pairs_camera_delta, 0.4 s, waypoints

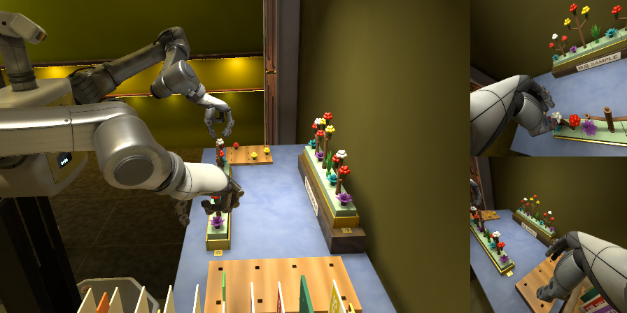R -56 102 633, -2 72 70, 91 -28 31, 69, tips 12 9 134, 26 93 136, 7 93 135, -11 43 71. L -52 -75 1117, 4 91 42, -88 23 -41, 22, tips 15 -32 134, 26 -70 135, 7 -70 135, -11 -43 71. Base. Camera 586, -5 -91 -42

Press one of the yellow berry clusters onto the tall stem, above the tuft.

R: position x=+0 y=-1 z=+1 grip=+1 thumb thumb_x=+0 thumb_y=+0 thumb_z=+0 index index_x=+0 index_y=+0 index_z=+0 middle middle_x=+0 middle_y=+0 middle_z=+0 ring ring_x=+0 ring_y=+1 ring_z=-1 | L: position x=+36 y=-25 z=+39 rotation rx=+0.0 ry=-0.1 rz=+0.0 grip=+14 thumb thumb_x=-1 thumb_y=+7 thumb_z=+0 index index_x=+0 index_y=-7 index_z=+0 middle middle_x=+0 middle_y=-6 middle_z=+0 ring ring_x=+0 ring_y=+0 ring_z=-1 | base forward=-1 left=+0 turn_left=+0.0
